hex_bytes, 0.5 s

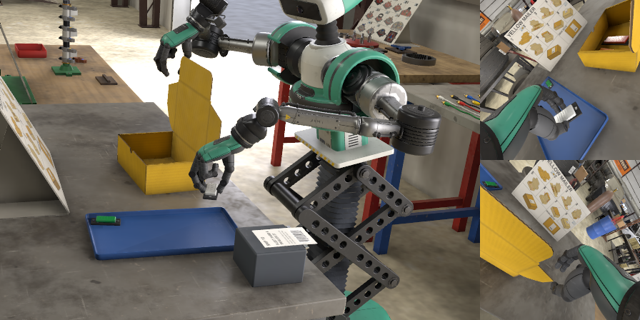R -150 440 1926, -5 99 13, -90 1 -43, 28, tips 15 26 124, 23 68 125, 6 69 125, -10 40 66, -21 40 59. L -12 590 1454, -2 100 0, 100 2 -8, 22, tips 15 -28 125, 24 -65 126, 7 -65 126, -10 -41 59, -22 -41 54. Base. Camera 688, 3 34 94, 100 -9 0

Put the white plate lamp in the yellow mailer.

800800800800800800B60800800800800800800800800800800800800800800800B3A5A370E86C839C76EE67FA7B97DD7F28277EC7F68247E77FF7F17E97FE8007E5800800800
